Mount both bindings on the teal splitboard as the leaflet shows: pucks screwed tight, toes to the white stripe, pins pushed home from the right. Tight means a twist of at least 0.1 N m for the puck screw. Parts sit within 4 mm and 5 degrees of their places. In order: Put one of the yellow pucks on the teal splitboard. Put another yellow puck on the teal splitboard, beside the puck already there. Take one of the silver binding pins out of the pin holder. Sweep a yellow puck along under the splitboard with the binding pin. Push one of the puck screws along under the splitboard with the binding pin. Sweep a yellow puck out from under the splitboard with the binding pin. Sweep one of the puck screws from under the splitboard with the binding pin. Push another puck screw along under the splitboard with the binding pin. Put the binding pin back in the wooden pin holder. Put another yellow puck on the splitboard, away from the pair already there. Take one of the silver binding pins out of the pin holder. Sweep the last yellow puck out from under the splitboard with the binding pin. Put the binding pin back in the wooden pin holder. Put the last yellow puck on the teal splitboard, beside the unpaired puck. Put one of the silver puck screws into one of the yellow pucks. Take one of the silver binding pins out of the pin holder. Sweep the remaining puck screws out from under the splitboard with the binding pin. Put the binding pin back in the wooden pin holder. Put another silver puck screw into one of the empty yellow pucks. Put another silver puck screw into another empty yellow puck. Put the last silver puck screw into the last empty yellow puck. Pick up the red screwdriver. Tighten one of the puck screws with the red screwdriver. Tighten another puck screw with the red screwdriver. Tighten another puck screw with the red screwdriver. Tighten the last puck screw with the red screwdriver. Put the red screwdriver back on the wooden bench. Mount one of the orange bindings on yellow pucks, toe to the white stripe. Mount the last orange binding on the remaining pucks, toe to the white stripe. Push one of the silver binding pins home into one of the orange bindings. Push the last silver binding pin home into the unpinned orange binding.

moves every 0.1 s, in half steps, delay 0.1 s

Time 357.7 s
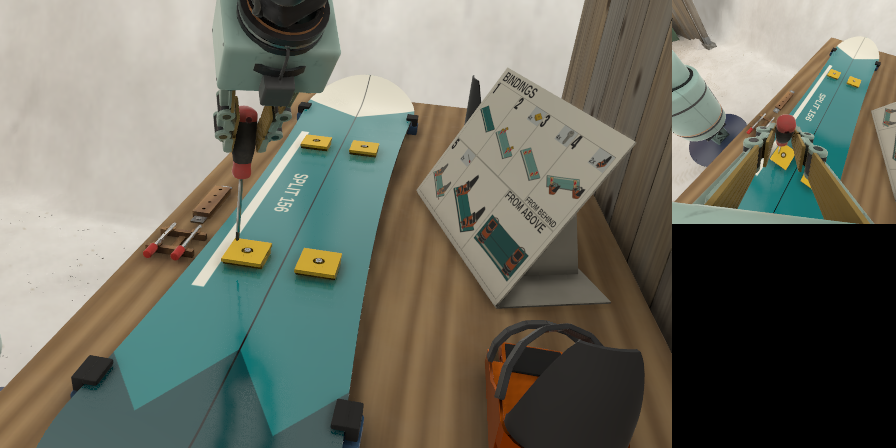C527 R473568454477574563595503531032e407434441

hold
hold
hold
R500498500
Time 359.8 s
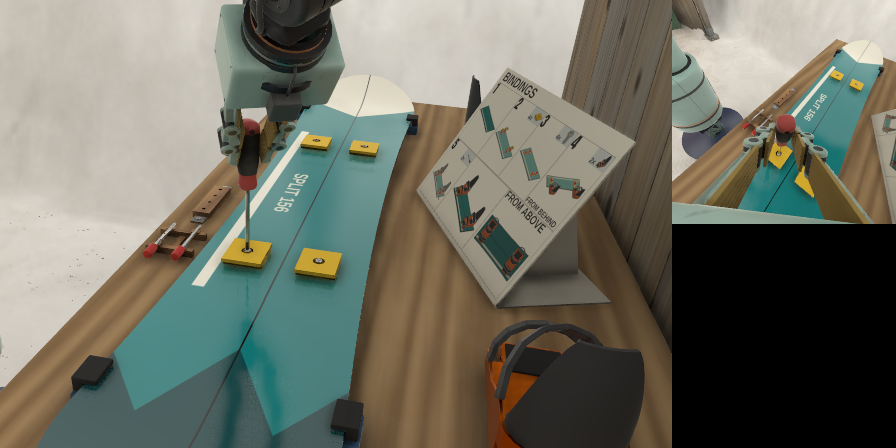C527 R473573454478575562594499535032e408435441

R502502502471500489500
R499500504470500487500
R499500504470500487500
R499500504468500485500
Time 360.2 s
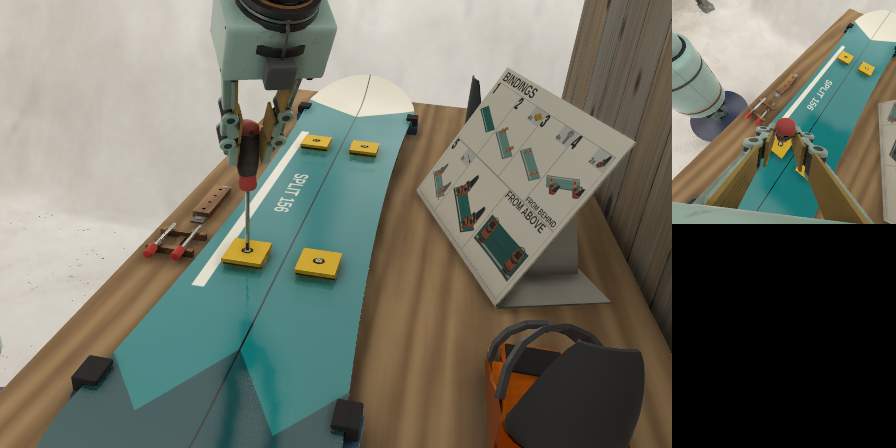C527 R473572455483587546594500535032e400428450

R499500504468500485500
R497500506468500485500
R499500504468500485500
R499500506470500485500
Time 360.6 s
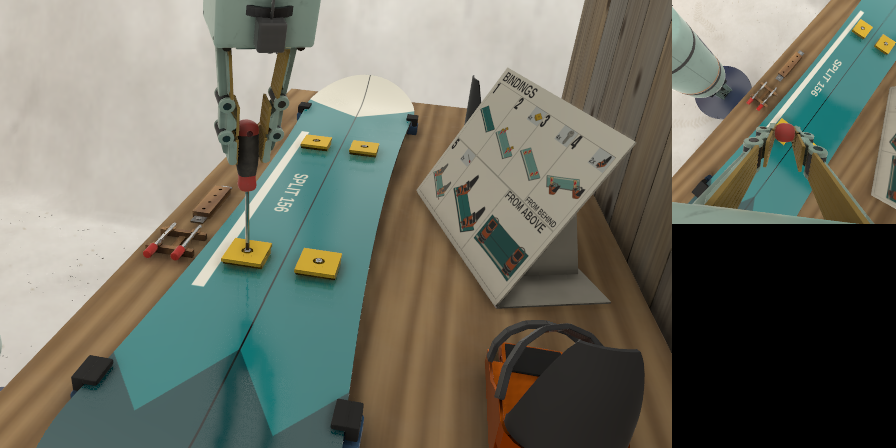C527 R472572456491596525594500535032e389420461

R501500504472500485500
R501500504476500486500
R501500504480500489500
hold
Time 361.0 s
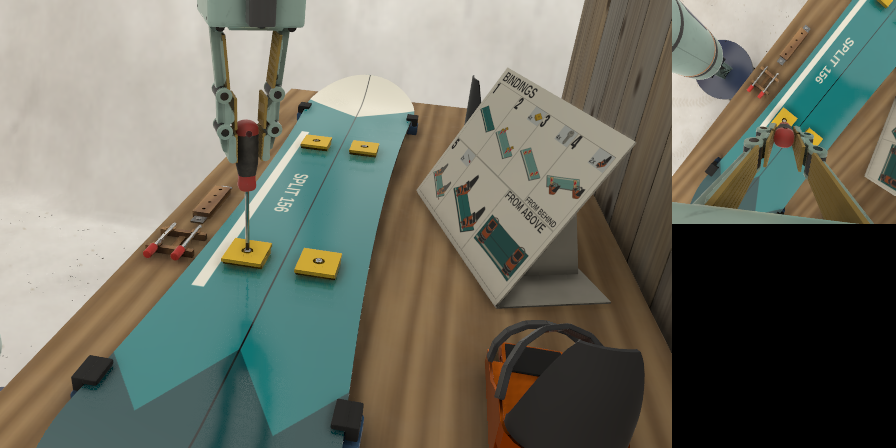C527 R472572457499600503593500536032e381415471

hold
hold
hold
hold
